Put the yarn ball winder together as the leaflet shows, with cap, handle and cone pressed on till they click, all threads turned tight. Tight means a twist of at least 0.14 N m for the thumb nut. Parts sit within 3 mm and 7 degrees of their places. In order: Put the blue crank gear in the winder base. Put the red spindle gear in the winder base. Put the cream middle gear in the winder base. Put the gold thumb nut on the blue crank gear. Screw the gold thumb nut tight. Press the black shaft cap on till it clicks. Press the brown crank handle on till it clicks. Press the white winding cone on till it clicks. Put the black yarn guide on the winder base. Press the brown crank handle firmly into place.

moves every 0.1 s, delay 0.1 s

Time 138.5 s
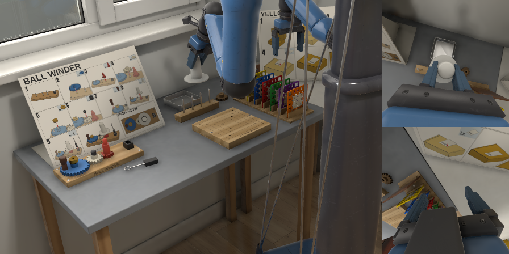C528 R587662697500600500594500533094e618628628 L496656664467587537573499568037e530637570

L465497457499485500500
L465500457499484500500
L465503457500484501500
L466505457500483501500
L466506456499483500500
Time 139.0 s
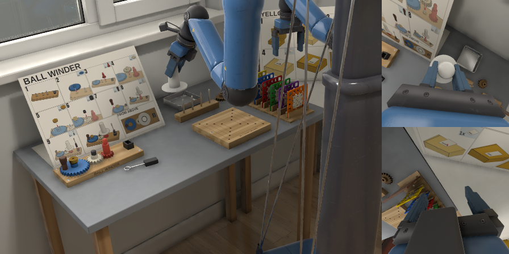C528 R587662697500600500594500533094e618628628 L477655641458587526551499586037e531638560

L466506456499483500500
L466506457500483501500
L466505457500483501500
L466505456499483501500
L466505457499483501500
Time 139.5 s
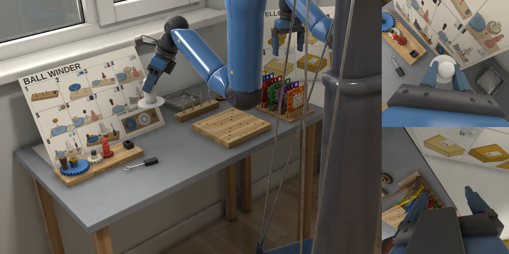C528 R587662697500600500594500533094e618628628 L458658617452587512522499598037e533639554

L466506457499483501500
L466506456500484500500
L467505456500484500500
L467505457499483501500
L469506460499484501500
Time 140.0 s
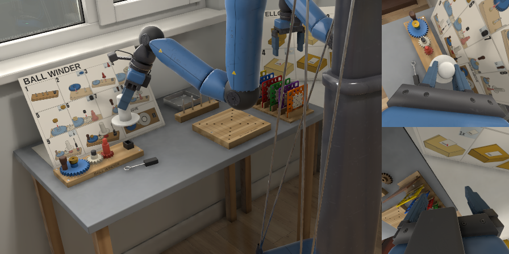C528 R587662697500600500594500533094e618628628 L439661594451587496491499600037e531639556

L474506465500487501500
L481506475500490501500
L488507485499494500500
L494504493499497500500
hold
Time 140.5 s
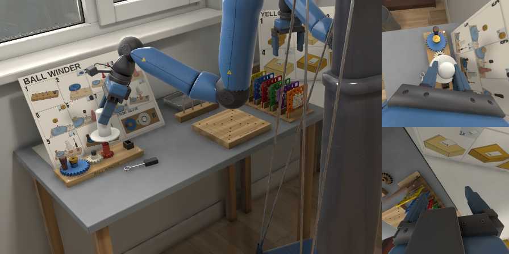C528 R587662697500600500594500533094e618628628 L426665578452587485470500595037e525638558

hold
hold
L500501500
L501502499
L501503499
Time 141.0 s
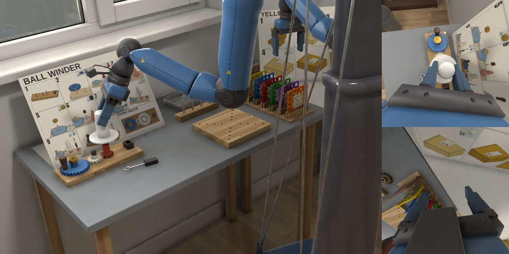C528 R587662697500600500594500533094e618628628 L426665578452587484469500595037e524638558

L500504500
L500505500
L500505500
L500505500
L500505500
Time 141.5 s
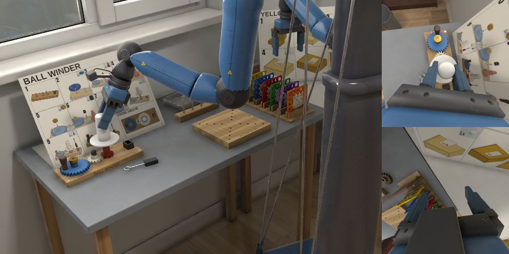C528 R587662697500600500594500533094e618628628 L426668577452587484469500595037e525638557

L500505500
L500504500
L501504500
L501505500
L500505500
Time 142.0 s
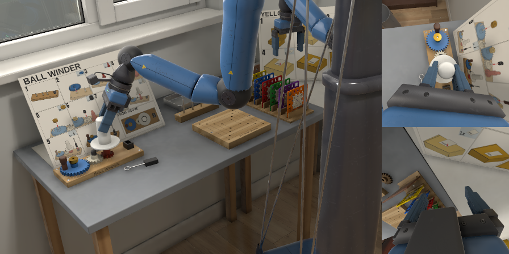C528 R587662697500600500594500533094e618628628 L426671577452586484469500595037e526638557

L500506500500500499500
L500508500
L500510500
L500513500
L500515500
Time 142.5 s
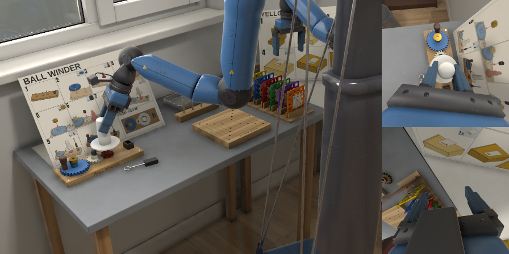C528 R588662697500600500594500533094e618628628 L426671577452586484469500595037e526638557

L500515500
hold
L500514500
L500512500
L500510500
L500508500
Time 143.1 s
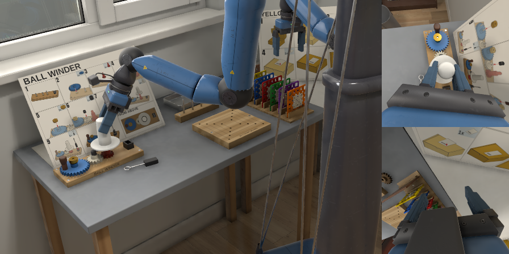C528 R588662697500600500594500533094e618628628 L426671577451586484469500595037e526638557

L500506500
L500504500
L501502500
L501500500
L501499500
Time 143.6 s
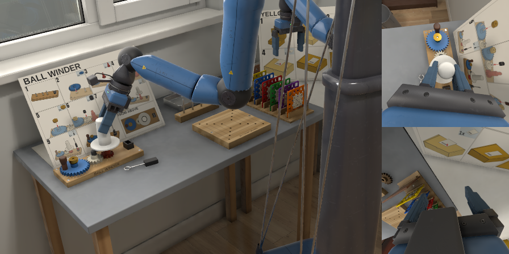C528 R587662697500600500594500533094e618629628 L426671577452586484469500595037e526638557

hold
hold
hold
L500499500500500500510
hold
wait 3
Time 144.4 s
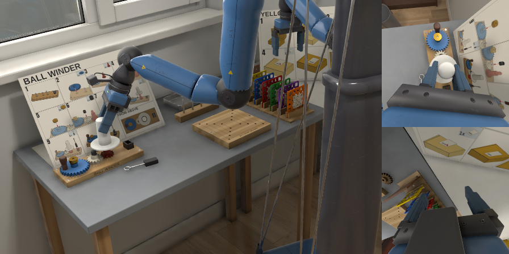C528 R587662697500600500594500533094e618628628 L426671577453587484469500595039e526638557

hold
L504497501
L510491504
L518485506501500497500
L525480508502499492500
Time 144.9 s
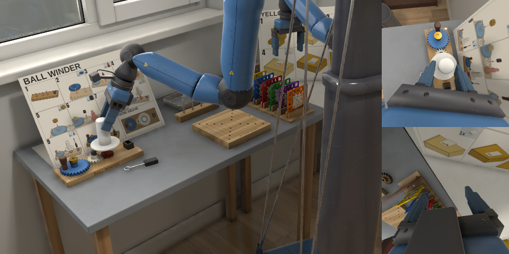C528 R587662697500600500594500533094e618628628 L429668578453587484469500595047e527638557

L528487505503497488500
L528502499504496485500
L527516494505497483500
L526526489506497483500
L525532486507497484500
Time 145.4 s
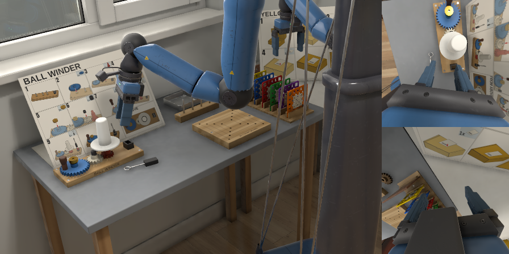C528 R587662697500600500594500533094e618628628 L444668578477597489464502593047e527638557

L525535485508497484500
L523534486508497485500
L521531488507497487500
L516526491506498490500
L510520494504498494500
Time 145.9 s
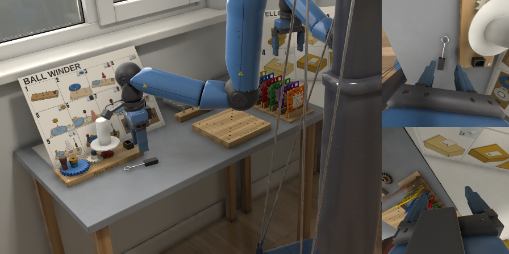C528 R587662697500600500594500533094e618628628 L456687570505600502460500591047e531639555

L505512496502499497500
hold
L500501500
L500500500
hold
hold
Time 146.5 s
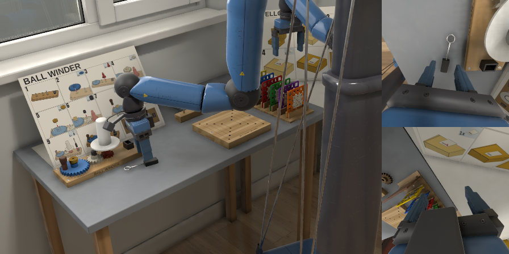C528 R587662697500600500594500533094e618628628 L458691569509599505459500591047e531639554

L500500500500500500488
hold
hold
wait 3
L500501500
L500508500
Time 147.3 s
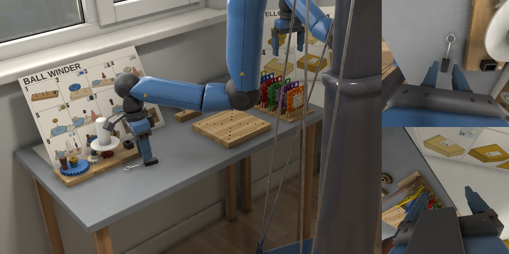C528 R587662697500600500594500533094e618628628 L458691569509599505459500591035e531639554

L500516501
L500519501
L500516500
L500509500
hold
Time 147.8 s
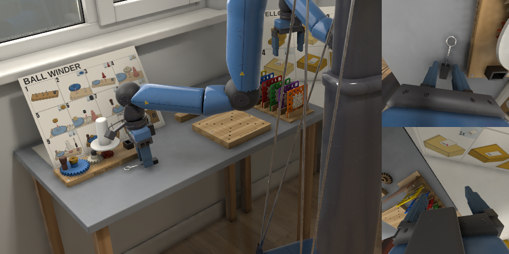C528 R587662697500600500594500533094e618628628 L458699569510599505459500591035e531639554

hold
hold
L500499500500500500465
hold
L500500500
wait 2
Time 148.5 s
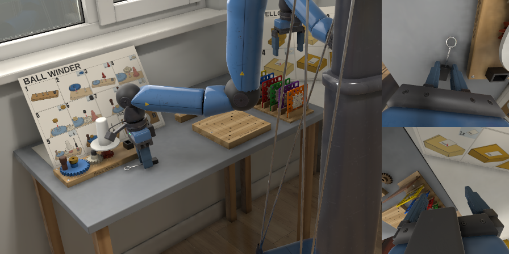C528 R587662697500600500594500533094e618628628 L458699569509599505459500591021e531639554

hold
L500498500
L500492499498499500500
L500484498495499500500
L500478496485499503500
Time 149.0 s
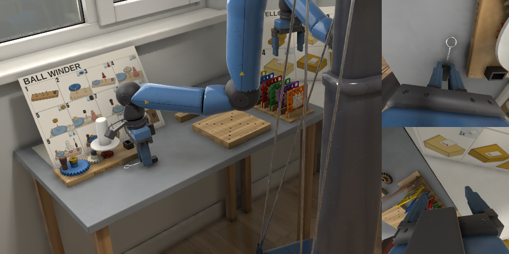C528 R587662697500600500594500533094e618628628 L458697569509600503458502591019e531639554

L498475494474497507500
L495476498468496512500
L491479504467497517500
L487484510470498523500
L485487514473500527500
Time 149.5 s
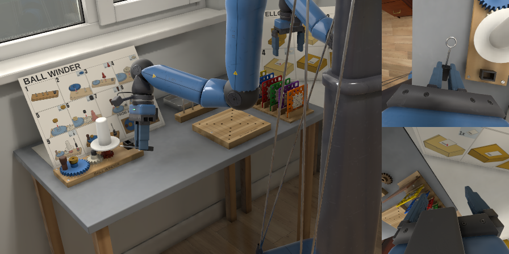C528 R587662697500600500594500533094e618628628 L455685569487587453448534578019e531639555

L484490518477502531500
L483492521481504533500
L483493523485506535500
L484493524489508535500
L487494522493509532500
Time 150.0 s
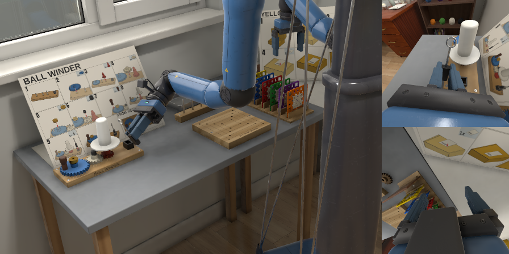C528 R587662697500600500594500533094e618628628 L446680581441542431433522570019e529638559

L489496519496509528500
L492500513498507520500
L495502508499505512500
L498502504500503506500
hold
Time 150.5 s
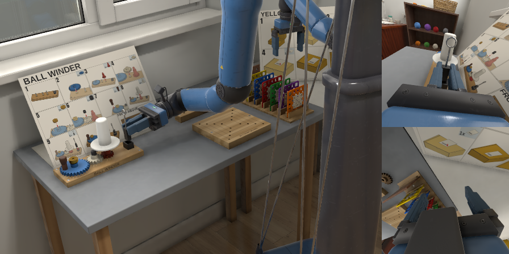C528 R587662697500600500594500533094e618628628 L442679589422511438438500578019e527638565

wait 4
L500499499
hold
hold
hold
L500501500499500500500
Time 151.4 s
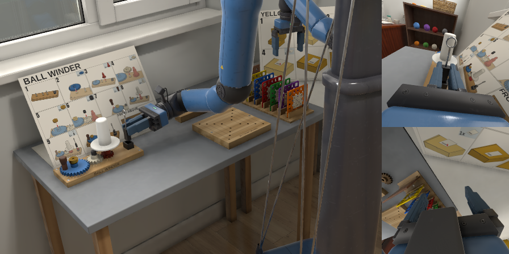C528 R587662697500600500594500533094e618628628 L442679589422511439438499579019e527638564

L499502500498500501500
L499503500
L500504500
L500505500
L500504500
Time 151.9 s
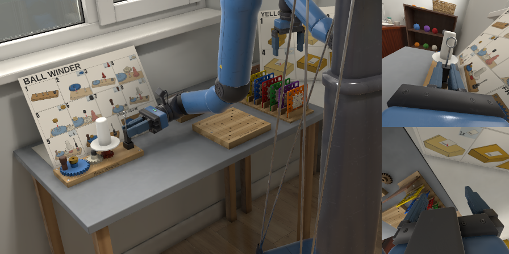C528 R587662697500600500594500533094e618628628 L442681589422509439438500579019e526638566

L500504500
L500505500
L500505500
L500505500
L500504500
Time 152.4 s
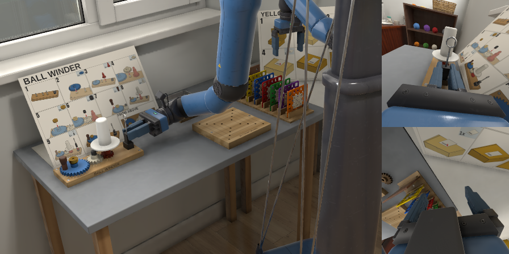C528 R587662697500600500594500533094e618628628 L442684589422509439438500579019e525637567

L500504500
L500504500
L500503500
hold
hold
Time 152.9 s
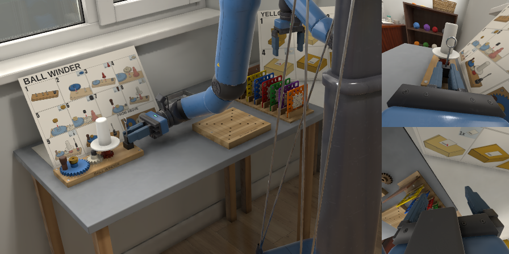C528 R587662697500600500594500533094e618628628 L442686589422509439438500579019e524637569

hold
L501500500500500500514
hold
hold
hold
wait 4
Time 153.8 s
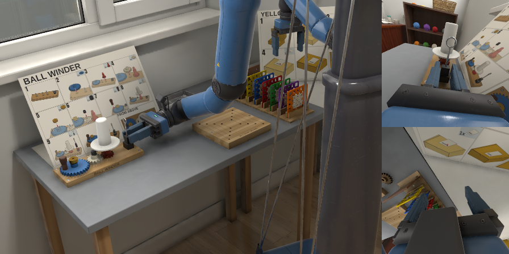C528 R587662697500600500594500533094e618628628 L442686589422509439438500579032e524637569

hold
hold
L500495499
L500487499
L501484502506499495500
L504485506517499488500
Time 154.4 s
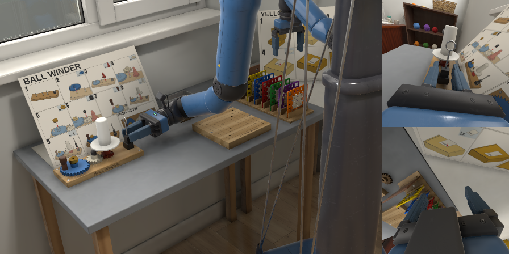C528 R587662697500600500594500533094e618628628 L442684589422509439438500579033e525637567

L507487511525500483500
L509487515530500481500
L510485519534500481500
L511484522536500482500
L512483523537500484500
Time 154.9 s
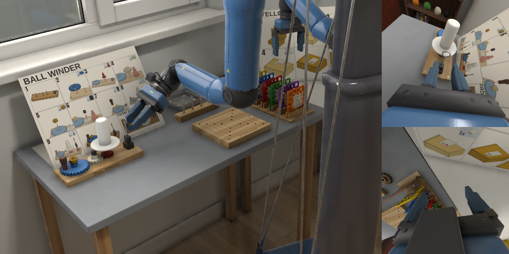C528 R587662697500600500594500533094e618628628 L446676596433560455435484575033e531639557

L512481524538500485500
L511481524537500487500
L510481522533500490500
L508483518528501493500
L506488514522501495500
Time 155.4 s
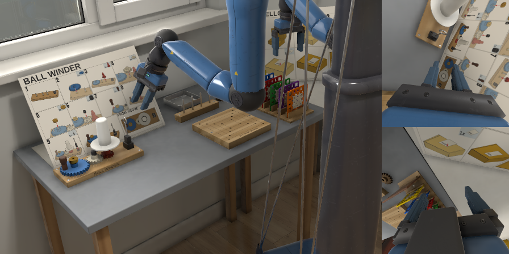C528 R587662697500600500594500533094e618628628 L453665609455589509428458554033e535639552

L503492509514500497500
hold
L501499501502500500500
hold
hold
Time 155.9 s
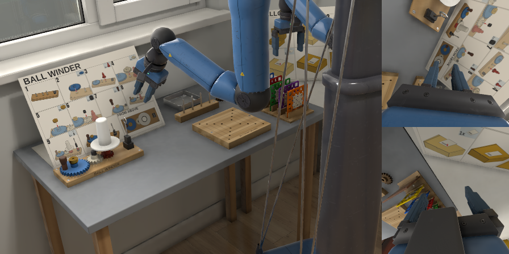C528 R587662697500600500594500533094e618628628 L455662613460587530425450544033e538638550

L493499492496501500507
L485497484492502501500
L478495477489502503500
L473494470486503503500
L469493464483504502500
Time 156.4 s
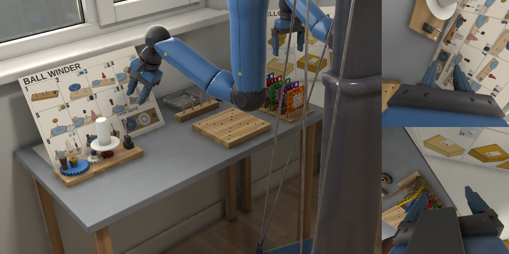C528 R587662697500600500594500533094e618628628 L449660607458588522428453551040e535639553

L466491462482504502500
L465491461481504501500
L465491460481504499500
L465491460481504498500
L466492461482505497500
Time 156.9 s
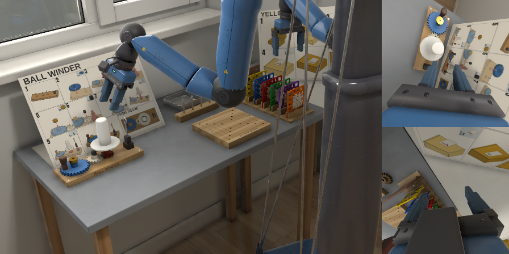C528 R587662697500600500594500533094e618628628 L430656586457590495434472569040e521638560

L466498462483504496500
L466506463485503496500
L469518468489503497500
L473530474493502498500
L478538479
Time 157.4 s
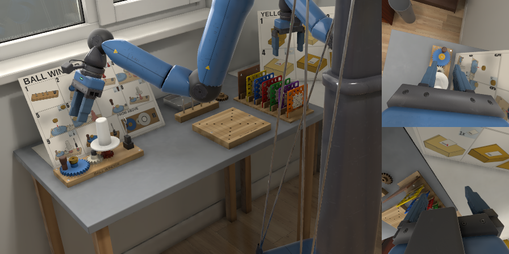C528 R587662697500600500594500533094e618628628 L411658566461588473438497579040e506634562

L481541483499500500500
L483539487
L485535489
L489526492
L493518495
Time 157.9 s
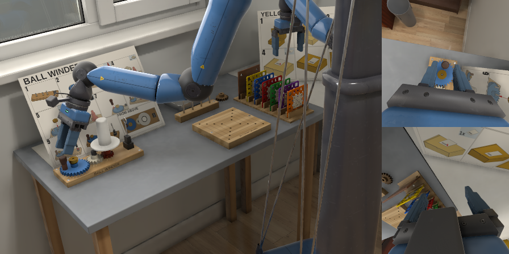C528 R587662697500600500594500533094e618628628 L400679557463588470439501579040e500632560

L497509498
hold
hold
L501500500
hold
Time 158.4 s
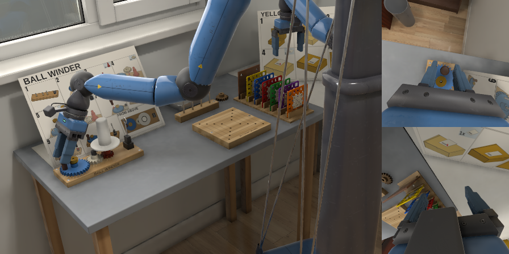C528 R587662697500600500594500533094e618628628 L398684556462588470439500579040e499632560

hold
L500500500500500500460
hold
hold
hold
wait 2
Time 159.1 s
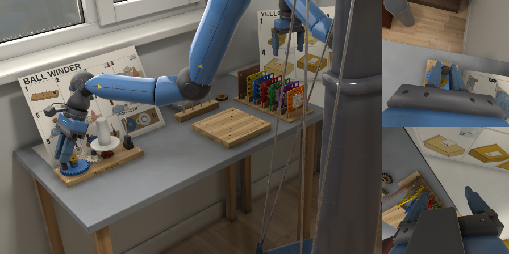C528 R587662697500600500594500533094e618628628 L398684556462588470439500579021e499632560

hold
L501500499
L501500498
L501500498
L501500498
L502500498
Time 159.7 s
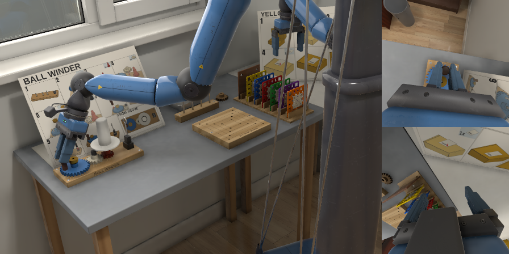C528 R587662697500600500594500533094e618628628 L398684556462588471439500579020e499632560

hold
L501500498
hold
hold
hold
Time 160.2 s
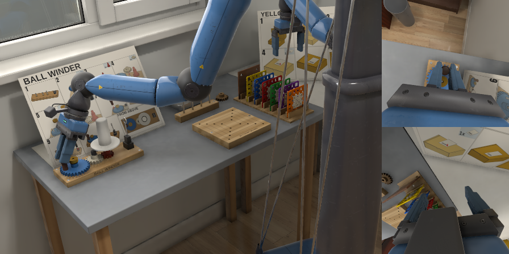C528 R587662697500600500594500533094e618628628 L398684555462588471439500579020e500632560

L501499498499498500500
L501499498499496500500
L501500498499496500500
L501500498499497500500
L501499499500498500500
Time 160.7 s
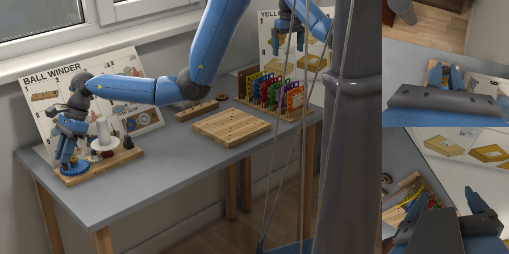C528 R587662697500600500594500533094e618628628 L399684555463587468435500576020e499632560

hold
hold
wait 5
L500499500500500500515
hold
hold
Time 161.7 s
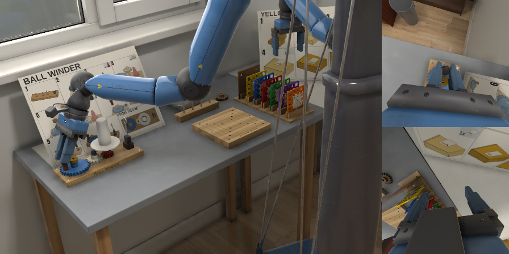C528 R587662697500600500594500533094e618628628 L399684555464587468434500575021e499632560

hold
hold
hold
L500495500
L500485500
L499474504504501501500
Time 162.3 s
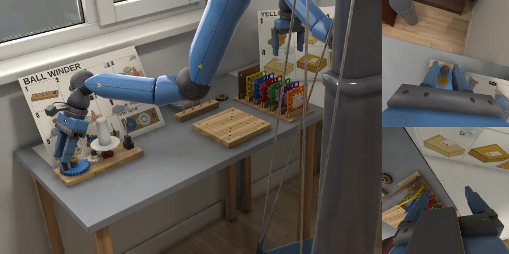C528 R587662697500600500594500533094e618628628 L399682555464587468434500575035e499632560

L496465511510501503500
L494459517514501505500
L492455520516501506500
L492456520516502506500
L492459519515502506500
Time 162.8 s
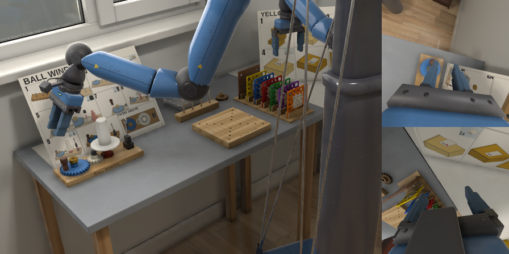C528 R587662697500600500594500533094e618628628 L396661563456589489436478574035e498631559

L494466516512501505500
L496475511509501503500
L497485506505501502500
L498494502502500501500
hold
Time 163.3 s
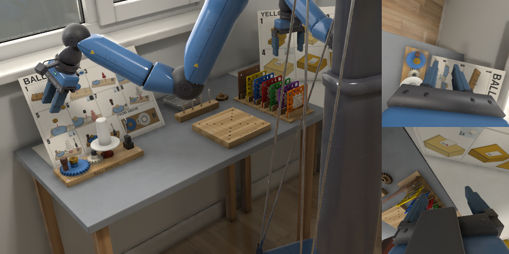C528 R587662697500600500594500533094e618628628 L394646569450587505440462570035e495630558

hold
hold
hold
hold
L500501500
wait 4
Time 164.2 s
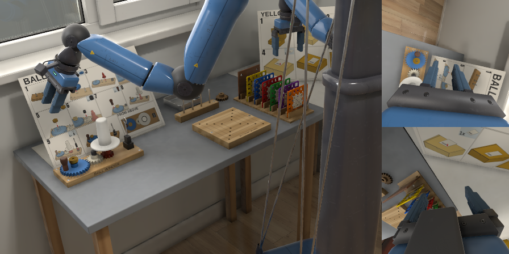C528 R587662697500600500594500533094e618628628 L394647569451587505440462570035e495630558

hold
hold
hold
hold
hold
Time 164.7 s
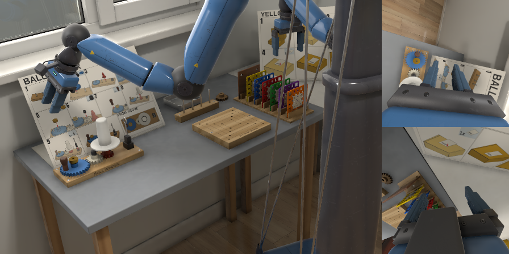C528 R587662697500600500594500533094e618628628 L394647569451587505440462570035e495630558

done
